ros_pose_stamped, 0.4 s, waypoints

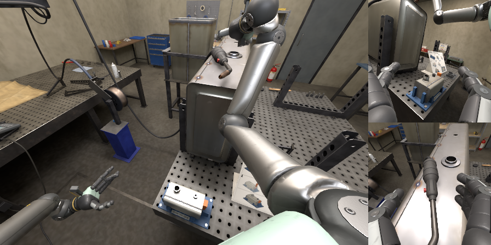R 701 -458 765, 86 -32 -41, -35 -94 0, 98, tips 0 -58 145, 23 57 147, 0 57 147, -23 57 146. L 476 181 262, -5 -96 27, -99 10 14, 110, tips 0 64 145, 23 -102 129, 0 -63 147, -23 -102 129. Base. Head -20 41. Camera 135 -29 870, 70 -26 -66, -34 -94 0
right_pose: {position: {x: 0.7015, y: -0.4580, z: 0.7648}, orientation: {x: 0.825, y: -0.148, z: 0.537, w: 0.096}}
right_gripper: {position: 0.0978}
right_thumb: {thumb_x: 0.0000, thumb_y: -0.0584, thumb_z: 0.1447}
right_index: {index_x: 0.0230, index_y: 0.0570, index_z: 0.1468}
right_middle: {middle_x: 0.0000, middle_y: 0.0571, middle_z: 0.1465}
right_ring: {ring_x: -0.0230, ring_y: 0.0570, ring_z: 0.1463}
left_pose: {position: {x: 0.4755, y: 0.1808, z: 0.2618}, orientation: {x: 0.445, y: -0.406, z: 0.504, w: 0.619}}
left_gripper: {position: 0.1098}
left_thumb: {thumb_x: 0.0000, thumb_y: 0.0644, thumb_z: 0.1447}
left_index: {index_x: 0.0230, index_y: -0.1024, index_z: 0.1293}
left_middle: {middle_x: 0.0000, middle_y: -0.0631, middle_z: 0.1466}
left_ring: {ring_x: -0.0230, ring_y: -0.1024, ring_z: 0.1293}
base: {forward: 0.0000, left: 0.0000, turn_left: 0.000}
head: {pan: -0.351, tilt: 0.719}

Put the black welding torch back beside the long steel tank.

finished: true
